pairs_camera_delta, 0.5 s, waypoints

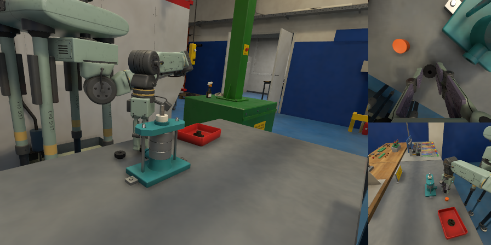R -132 65 647, -7 96 26, -10 26 -96, 30. Base. Camera 273, 7 -96 -27

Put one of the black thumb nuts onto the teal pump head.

position x=+36 y=-126 z=-56 rotation rx=+2.3 ry=-29.8 rz=-8.2 grip=-30 | base forward=+0 left=+0 turn_left=+0.0
